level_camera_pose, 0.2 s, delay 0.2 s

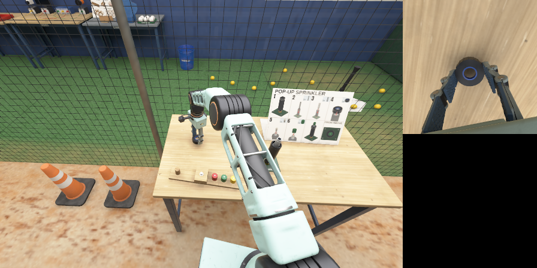R -23 735 648, -1 100 2, -51 -2 86, 56. Base. Camera 777, 0 74 68, 100 0 0
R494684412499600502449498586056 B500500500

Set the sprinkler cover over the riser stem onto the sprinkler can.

R504666408500600501437499578042
